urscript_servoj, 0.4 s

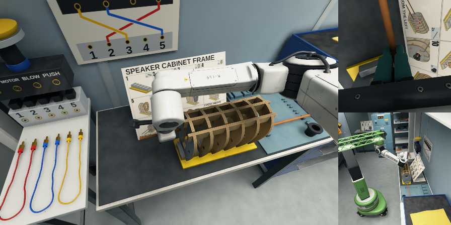R joints 67 71 -103 115 -132 84 -8, 751 -68 112, 30 -16 -94, 83 -45 34, 9. Torso joints 442. Base. Head -44 50. Camera 498 142 622, 46 -45 -77, -69 -72 0
servoj([1.1634, 1.2368, -1.7988, 2.0149, -2.3112, 1.4594, -0.1438])
rq_move(232)
set_torso([0.442])
set_base([0.000, 0.000, 0.0000])
set_head([-0.7683, 0.8741])

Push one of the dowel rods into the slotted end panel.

servoj([1.1761, 1.2254, -1.7938, 2.0175, -2.3171, 1.4649, -0.1584])
rq_move(202)
set_torso([0.443])
set_base([0.000, 0.000, -0.0005])
